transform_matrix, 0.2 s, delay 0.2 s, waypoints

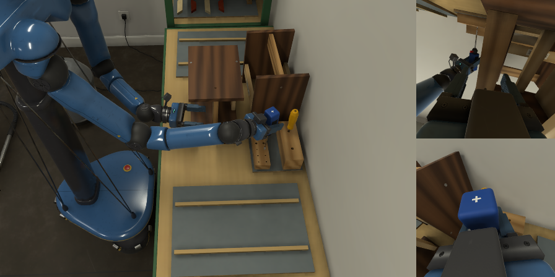R 794 -159 200, 80 48 -36, 51 -86 0, 46. L 524 -83 141, 99 -11 0, 11 99 0, 76. Base. Camera 526 -1026 1278, 1 59 -80, 100 -2 0
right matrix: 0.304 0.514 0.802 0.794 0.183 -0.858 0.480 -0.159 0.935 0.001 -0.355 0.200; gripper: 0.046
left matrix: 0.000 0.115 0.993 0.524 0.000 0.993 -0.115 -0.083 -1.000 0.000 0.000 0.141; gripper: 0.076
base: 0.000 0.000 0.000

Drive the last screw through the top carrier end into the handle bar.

right matrix: 0.296 0.518 0.803 0.793 0.188 -0.856 0.482 -0.160 0.936 0.008 -0.351 0.193; gripper: 0.037
left matrix: 0.001 0.009 1.000 0.559 0.000 1.000 -0.009 -0.079 -1.000 0.000 0.001 0.140
base: 0.000 0.000 -0.001
